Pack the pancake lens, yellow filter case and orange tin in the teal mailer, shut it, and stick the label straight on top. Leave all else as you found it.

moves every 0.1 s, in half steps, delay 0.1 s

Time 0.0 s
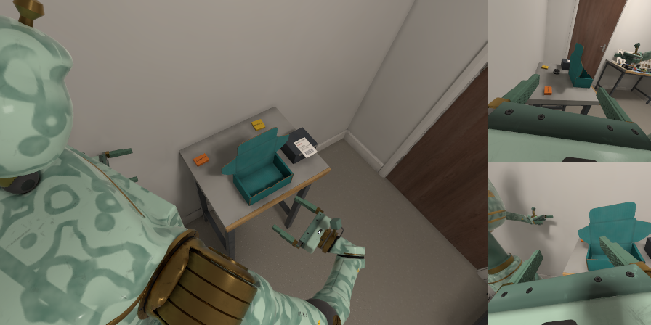C558 R542708335422508562562501578110e545661258 L416715381594508534534500406110e360669303

hold
B500499501
B499496505
B497493511
B495489517
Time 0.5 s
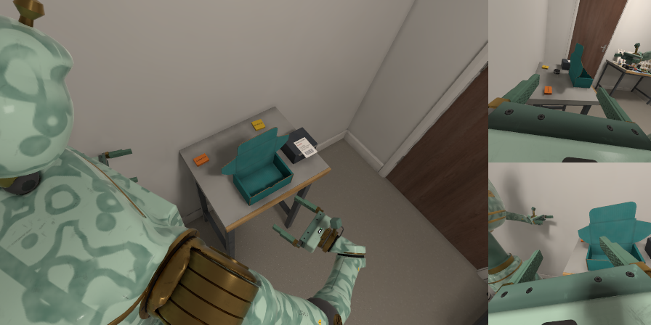C558 R542708336421508561562501579110e545661258 L416715380593508535535500406110e361669302

B494485522
B493481527
R502500499 B492478532
B491475537
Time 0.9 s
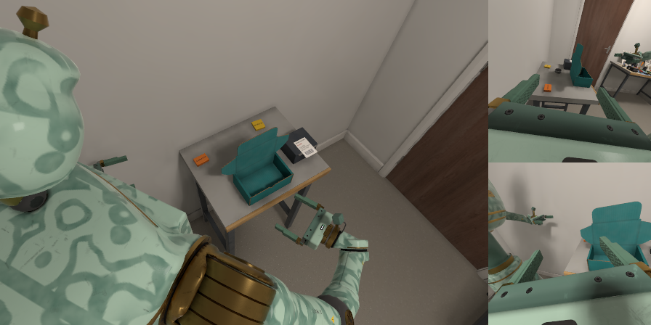C558 R543708337417508556556501583110e551661260 L414715372591508541542500409110e364669292

B491472541
B490470545
B488467549
B487464552
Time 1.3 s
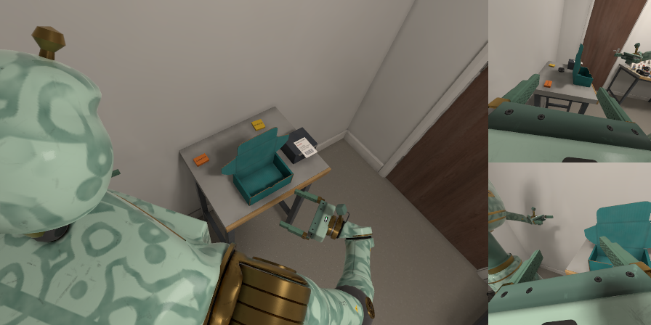C558 R545708340411508544545501589110e562661264 L413715359585508553553500415110e373669274

B487462555
B487461558
B487460560
B486458561
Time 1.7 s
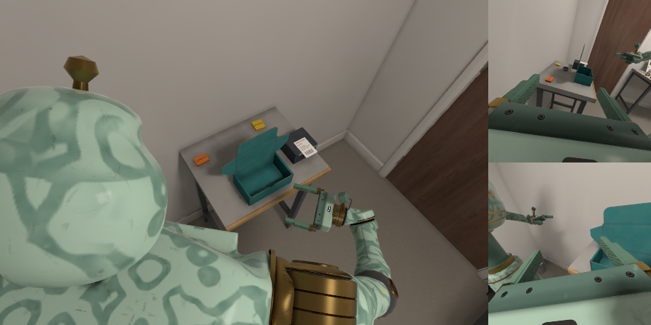C558 R547708345404508527527501596110e580661275 L414715338573508568568500427110e392669244

B486457562
B486457562
B486458562
B486457563
